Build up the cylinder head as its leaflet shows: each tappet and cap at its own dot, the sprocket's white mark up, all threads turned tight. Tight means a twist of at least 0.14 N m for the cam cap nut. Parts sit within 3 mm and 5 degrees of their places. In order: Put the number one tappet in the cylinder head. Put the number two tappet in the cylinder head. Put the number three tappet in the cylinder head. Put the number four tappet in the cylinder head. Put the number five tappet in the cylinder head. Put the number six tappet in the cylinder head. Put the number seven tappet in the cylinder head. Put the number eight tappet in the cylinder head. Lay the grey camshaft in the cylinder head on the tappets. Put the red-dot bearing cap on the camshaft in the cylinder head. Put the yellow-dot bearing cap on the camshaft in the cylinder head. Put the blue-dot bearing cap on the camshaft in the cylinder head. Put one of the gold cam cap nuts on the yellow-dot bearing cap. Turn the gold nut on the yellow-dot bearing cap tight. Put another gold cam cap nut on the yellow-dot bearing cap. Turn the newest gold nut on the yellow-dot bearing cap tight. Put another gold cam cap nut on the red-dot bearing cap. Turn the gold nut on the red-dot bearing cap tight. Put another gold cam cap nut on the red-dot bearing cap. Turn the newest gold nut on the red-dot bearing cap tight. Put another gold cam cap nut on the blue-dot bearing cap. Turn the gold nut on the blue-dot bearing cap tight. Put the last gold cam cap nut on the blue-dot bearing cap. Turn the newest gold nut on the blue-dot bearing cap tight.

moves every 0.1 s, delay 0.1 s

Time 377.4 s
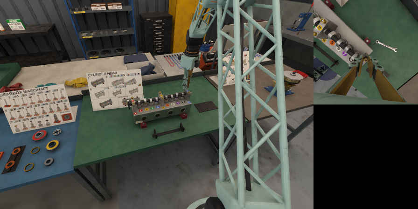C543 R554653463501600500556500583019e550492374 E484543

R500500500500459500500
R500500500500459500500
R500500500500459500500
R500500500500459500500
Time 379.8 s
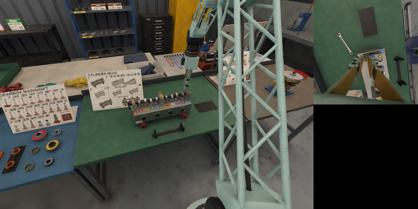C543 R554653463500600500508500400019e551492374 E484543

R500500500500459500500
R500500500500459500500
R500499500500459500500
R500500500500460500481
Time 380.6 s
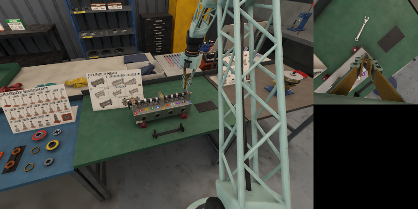C543 R554653463500600500583500444012e550492374 E484543

hold
hold
R500500500500512500500
R500500500500529500500
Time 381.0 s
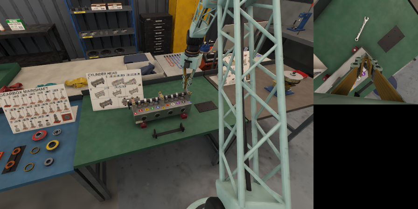C543 R554653463500600500581500442012e550492374 E484543

R500500500500539500500
R500500500500541500500
R500500500500541500500
R500500500500541500500
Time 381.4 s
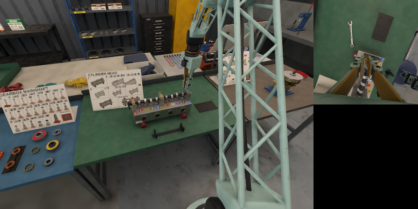C543 R554653463500600500529500404012e550492374 E484543

R500500500500541500500
R500500500500541500500
R500500500500541500500
R500500500500541500500
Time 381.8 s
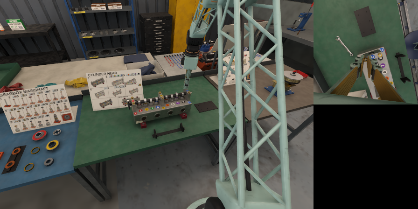C543 R554653463500600500475500403012e550492374 E484543

R500500500500541500500
R500500500500541500500
R500500500500541500500
R500500500500541500500
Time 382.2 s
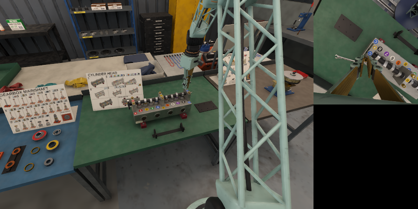C543 R554653463500600500423500436012e551492374 E484543

R500500500500541500500
R500500500500542500500
R500500500500541500500
R500500500500541500500
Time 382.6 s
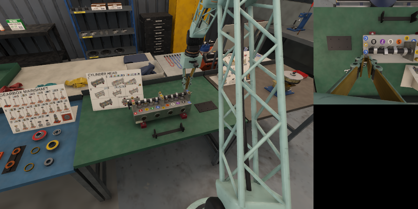C543 R554653463500600500400500493012e550492374 E484543

R500500500500541500500
R500500500500541500500
R500500500500541500500
R500500500500541500500
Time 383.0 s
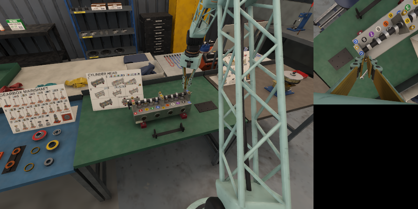C543 R554653463500600500415500553012e550492374 E484543

R500500500500541500500
R500500500500541500500
R500500500500541500500
R500500500500541500500
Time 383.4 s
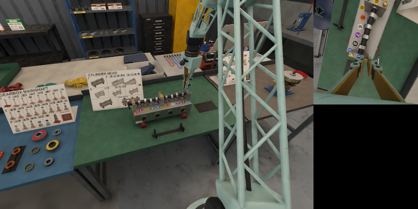C543 R554653463500600500462500592012e550492374 E484543

R500500500500541500500
R500500500500541500500
R500500500500541500500
R500500500500541500500
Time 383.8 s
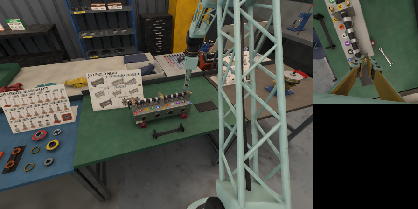C543 R554653463500600500530500595012e550492374 E484543

R500500500500541500500
R500500500500541500500
R500500500500541500500
R500500500500537500500
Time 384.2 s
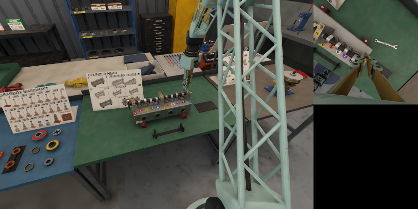C543 R554653463500600500580500560012e550492374 E484543

R500500500500522500500
R500500500500507500500
hold
hold
R500500500500500500510
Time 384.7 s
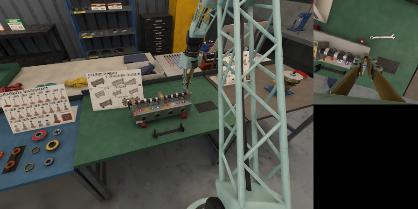C543 R554653463500600500590500543012e550492374 E484543

R500500500500500500507
hold
hold
R500500500500496500500
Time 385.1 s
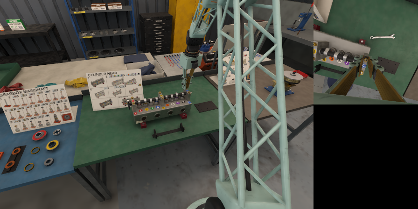C543 R554653463500600500590500543019e550492374 E484543

R500500500500481500500
R500500500500466500500
R500500500500459500500
R500500500500459500500
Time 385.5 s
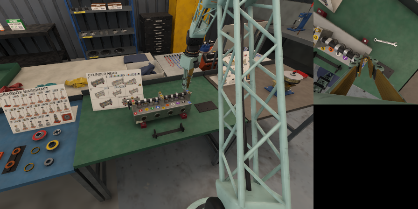C543 R554653463500600500564500577019e550492374 E484543

R500500500500459500500
R500500500500459500500
R500500500500459500500
R500500500500459500500
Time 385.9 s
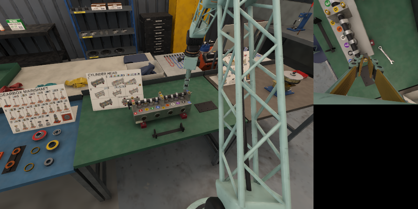C543 R554653463500600500508500600019e550492374 E484543

R500500500500459500500
R500500500500459500500
R500500500500459500500
R500500500500459500500
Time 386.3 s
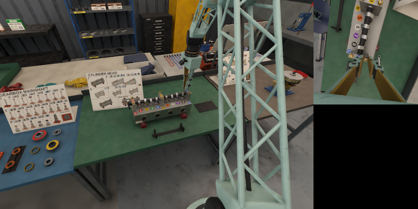C543 R554653463500600500448500585019e550491374 E484543

R500500500500459500500
R500500500500459500500
R500500500500459500500
R500500500500459500500
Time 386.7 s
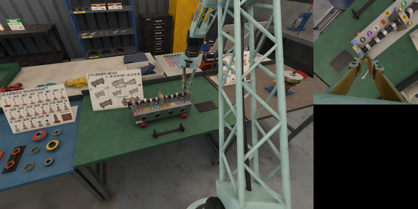C543 R554653463500600500411500546019e551491374 E484543

R500500500500458500500
R500500500500459500500
R500500500500459499500
R500500500500459499500
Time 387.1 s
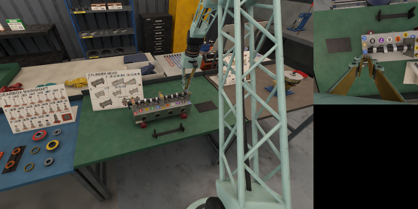C543 R554653463500600500401500486019e551492374 E484543

R499500500500459500500
R500500500500459500500
R500500500500459500500
R500500500500459500500
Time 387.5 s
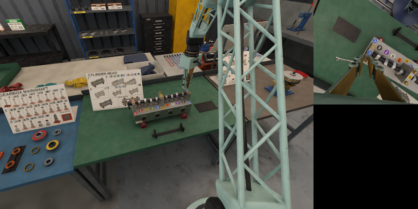C543 R553653463500600500434500425019e550492374 E484543

R500500500500459500500
R500500500500459500500
R500500500500459500500
R500500500500459500500
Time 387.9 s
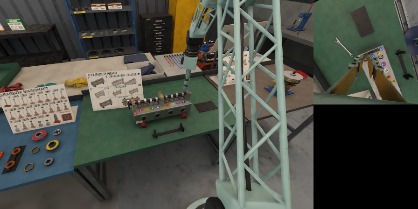C543 R553653463500600500482500402019e550492374 E484543

R500500500500459500500
R500500500500459500500
R500500500500459500500
R500500500500459500500
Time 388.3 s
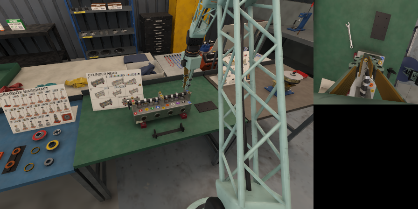C543 R553653463500600500550500413019e550492374 E484543

R500500500500459500500
R500500500500468500481
R500500500500485500500
hold
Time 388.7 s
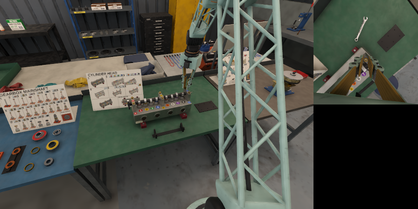C543 R553653463500600500582500443018e550492374 E484543

R500500500500500500500
hold
hold
R500500500500510500500
